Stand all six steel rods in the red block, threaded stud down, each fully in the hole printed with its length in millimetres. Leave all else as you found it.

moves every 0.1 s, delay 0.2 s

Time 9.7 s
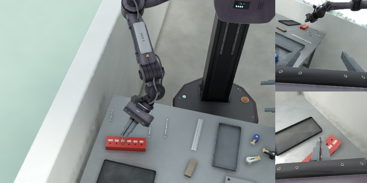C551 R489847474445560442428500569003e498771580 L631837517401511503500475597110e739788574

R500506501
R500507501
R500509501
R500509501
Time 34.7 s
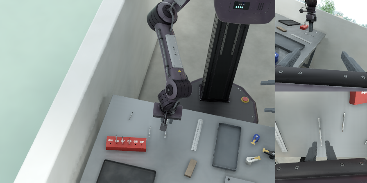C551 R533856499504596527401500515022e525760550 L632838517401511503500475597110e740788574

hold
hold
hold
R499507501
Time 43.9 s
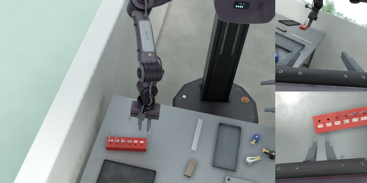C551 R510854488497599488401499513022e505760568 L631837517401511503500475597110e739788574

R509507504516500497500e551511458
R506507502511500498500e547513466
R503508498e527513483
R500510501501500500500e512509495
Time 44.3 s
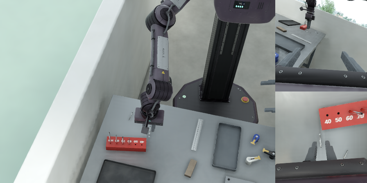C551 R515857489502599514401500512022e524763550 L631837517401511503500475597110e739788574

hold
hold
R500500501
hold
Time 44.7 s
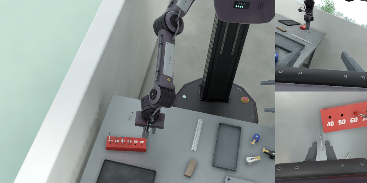C551 R515859488502599516401500513022e532767546 L631837517401511503500475597110e739788574

hold
hold
hold
R500501502
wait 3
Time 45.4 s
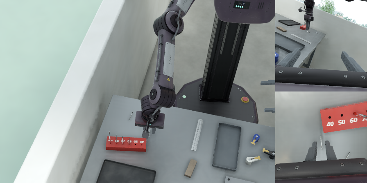C551 R515859488502599516401500513022e532767546 L632837517401511503500475597110e739788574

R501506502
R500512503500500500491
R500512502
R500509501
R500506501
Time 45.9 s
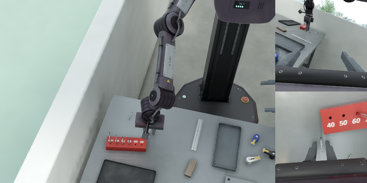C551 R515863489502599516401500513022e532768546 L631837517401511503500475597110e739788574

R500505502
hold
hold
R501502502500500500487
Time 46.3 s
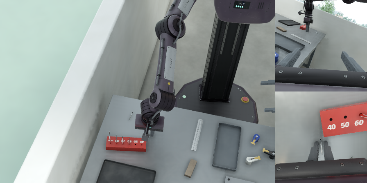C551 R515865489502599516401500513012e533771546 L632837517401511503500475597110e739788574

hold
hold
hold
hold
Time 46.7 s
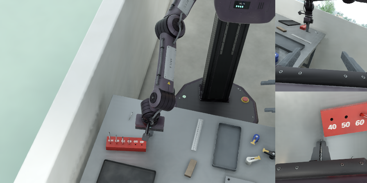C551 R515865489502599516401500513003e533770546 L632838517401511503500475597110e739788574

hold
R499496502
R499491502499500501500
R498487501496503506500
R498486500493506511500
R497485498491507513500
R497486496490507513500
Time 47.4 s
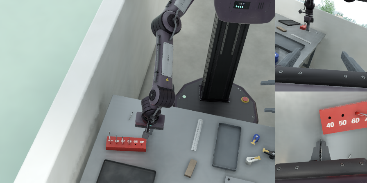C551 R515861489498599513401496515003e527766548 L631838517401511503500475597110e739788574

R497488496490507513500
R496489496490508512500
R495489495489508512500
R494490495489507512500
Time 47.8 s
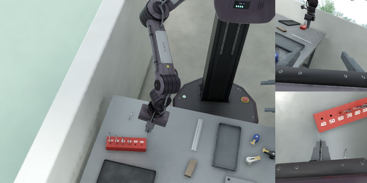C551 R513855487480598499406481527003e517760555 L632837517401511503500475597110e739788574

R494491494488506512500
R493491494488506511500
R493492494488507511500
R493493494487507511500
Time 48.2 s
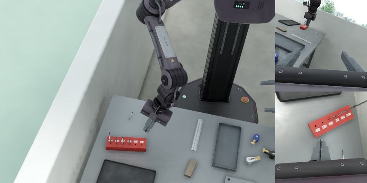C551 R511850484462591485414471541003e514757558 L632837517401511503500475597110e739788574

R494494494487506510500
R494495494487505510500
R493495494486505510500
R493496494486505510500
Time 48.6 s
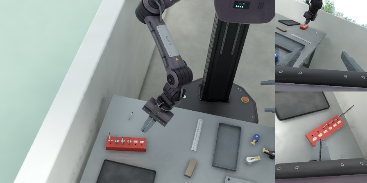C551 R508847481447580472423469556003e514757558 L632837517401511503500475597110e739788574

R494497494485504510500
R494497494485504509500
R494498495485504509500
R494499495485503509500
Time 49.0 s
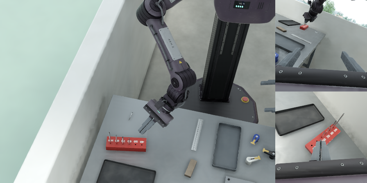C551 R505845477435564460432473568003e515759557 L631837517401511503500475597110e739788574

R495499495484502509500
R495500496484502509500
R495501497485502508500
R496502497484502508500
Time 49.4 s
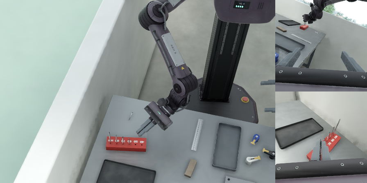C551 R503844474426545450438482577003e518763555 L632838517401511503500475597110e739788574

R497502498484501508500
R498503498485500507500
R499507500491500505500
R500511501497500502500
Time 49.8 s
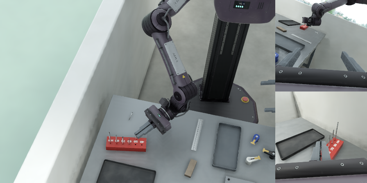C551 R501844473420523444442495581003e521770553 L632838517401511503500475597110e739788574

R500508501
R500503501
hold
hold
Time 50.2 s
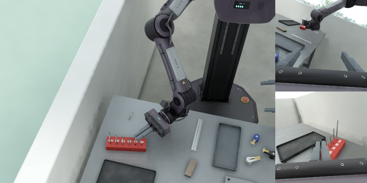C551 R501847472420515442442500581003e524775552 L632838517401511503500475597110e739788574

R500502501
R500503500
R500504500
R500505501
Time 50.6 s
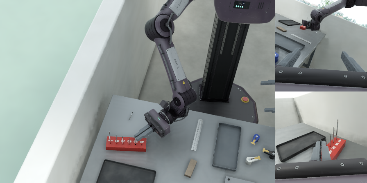C551 R501848472420515443442500581003e524775552 L632837517401511503500475597110e739788574

R500506502
R500506501
R500508501
R500509501
